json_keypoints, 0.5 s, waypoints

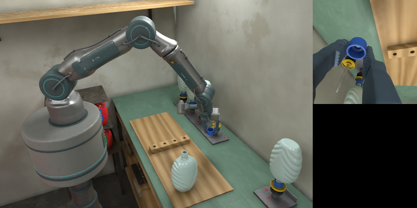R 665 -175 158, 24 22 -95, -81 58 -7, 34. Base. Camera 103 -1009 867, 29 82 -49, 93 -36 -5
{"arm": {"points": [636.0, -200.8, 271.2, 687.1, -190.7, 159.7, 643.1, -159.0, 155.7]}, "base": [0.0, 0.0, 0.000]}

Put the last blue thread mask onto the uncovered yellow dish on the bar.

{"arm": {"points": [738.8, -114.0, 370.7, 774.9, -87.4, 257.2, 733.0, -72.1, 256.2]}, "base": [0.1, 0.1, 0.000]}
